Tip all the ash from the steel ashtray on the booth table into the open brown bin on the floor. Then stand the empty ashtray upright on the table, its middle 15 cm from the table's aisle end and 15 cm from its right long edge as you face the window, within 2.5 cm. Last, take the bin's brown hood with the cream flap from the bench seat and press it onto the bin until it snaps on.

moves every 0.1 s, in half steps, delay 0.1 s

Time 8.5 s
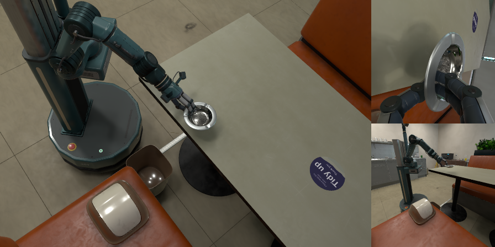C563 R516758392570558458549418470000t500494620i510506623m490506623e431694430

R420498449500514500500
R421496448500514500500e455486498
R421496448499512498500e457484498
R422500450497512499500e458490500
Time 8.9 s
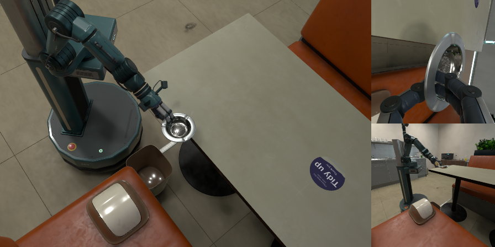C563 R500757382566557452546418466000t500494620i510506623m490506623e422692430

R422510450497512499500e461500496
R425522453499510498500e475500489
R443548469500506500500e501504478
R465576484498502501500e526514466
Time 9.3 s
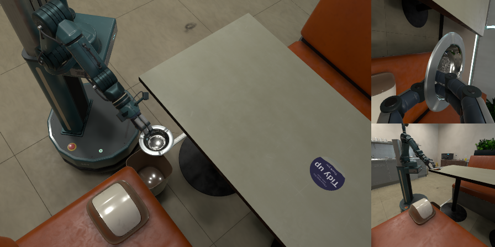C563 R483761371563556446542417463000t500494620i510506623m490506623e414691429

R483590499497498499500e553526450
R495594510499494498500e567534442
R500594513499494498500
R500594513497494499500
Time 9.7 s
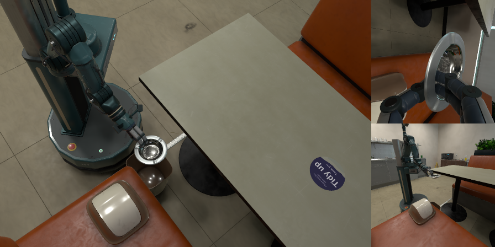C563 R480781371565555447542416465000t500494620i510506623m490506623e424696419

R499594515497494499500
R500594519497494499500
R499592523497494499500e558588453
R501590529499494498500e562594458
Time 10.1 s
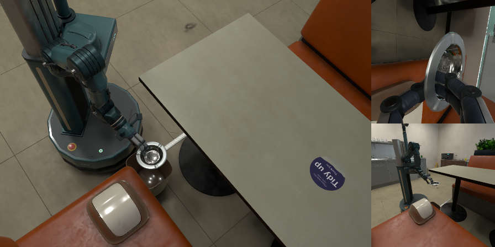C563 R480805375568553450543415469000t500494620i510506623m490506623e440718404

R502588537499492498500e555600469
R502584544497492497500
R503582547497492497500
R502582550499490496500
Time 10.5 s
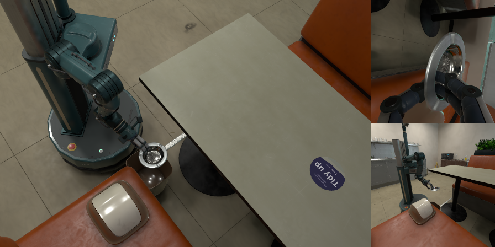C563 R480822383572551453543414472000t500494620i510506623m490506623e449735400

R502582550499490498500t500524485i500475484m500474483
R502580550497492499500
R502582550497492497500
R502584550499492496500
